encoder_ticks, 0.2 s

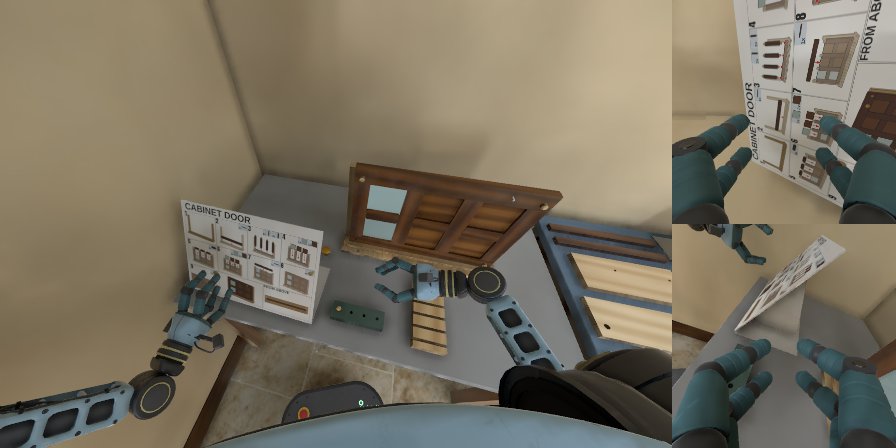R joints -30 26 12 120 92 -65 -9, 365 -170 931, 39 84 -39, 90 -25 36, 23, tips 19 -20 131, 19 20 131, -19 20 131, -19 -20 131. L joints 51 75 -121 115 90 65 -32, 412 247 936, 92 -38 0, 0 0 -100, 66, tips 18 41 131, 19 -41 131, -19 -41 131, -19 41 131. Torso joints 768. Base. Camera 127 -12 1463, 63 -10 -77, -16 -99 0
1708,2344,2180,3417,3090,1313,1946,23,19,-20,131,19,20,131,-19,20,131,-19,-20,131,2625,2898,677,3352,3067,2789,1683,66,18,41,131,19,-41,131,-19,-41,131,-19,41,131,768,0,0,2048

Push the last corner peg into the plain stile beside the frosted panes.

1737,2283,2047,3380,3010,1378,2064,24,19,-20,131,19,20,131,-19,20,131,-19,-20,131,2625,2897,677,3351,3066,2789,1684,66,18,41,131,19,-41,131,-19,-42,131,-19,41,131,768,0,0,2048
